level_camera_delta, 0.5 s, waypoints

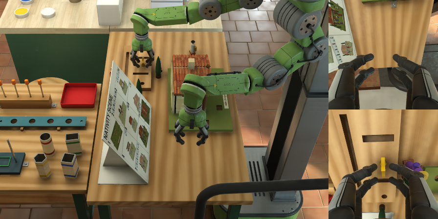R -96 1328 1617, 0 100 0, 100 0 0, 25, tips 18 -20 146, 18 21 146, -18 21 146, -18 -21 146. L 103 1188 1021, 0 100 1, 100 0 -9, 42, tips 19 29 147, 18 -29 146, -18 -29 146, -18 28 146. Base. Camera 1383, 0 71 70, 100 -1 0

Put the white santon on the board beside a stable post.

R500510500500500501486t500506500i500493500m500493500r500507500 L500500500500500500499t500501500i500500500m500500500r500500500 B500500500
